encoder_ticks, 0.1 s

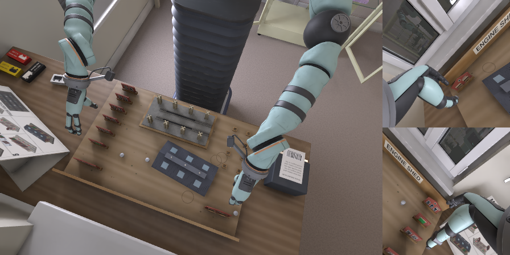R joints 40 34 -37 72 42 -63 54, 607 -241 174, 8 -1 -100, 100 -1 8, 81, tips 13 -10 103, 18 89 104, 3 90 105. L joints 61 29 -66 35 70 -40 37, 662 252 148, 0 0 -100, -100 0 0, 20, tips 13 -17 104, 13 -62 106, 6 -36 62. Torso joints 385. Base. Camera 770 132 758, -39 -9 -92, -33 94 4
2506,2434,1627,2868,2529,1326,2666,81,13,-10,103,18,89,104,3,90,105,2740,2378,1293,2446,2846,1593,2471,20,13,-17,104,13,-62,106,6,-36,62,385,0,0,2048

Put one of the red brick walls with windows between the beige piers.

2497,2470,1581,2921,2541,1327,2718,81,13,-10,103,18,89,104,3,90,105,2741,2376,1294,2439,2849,1594,2465,21,13,-16,104,13,-62,106,6,-37,62,385,0,0,2048
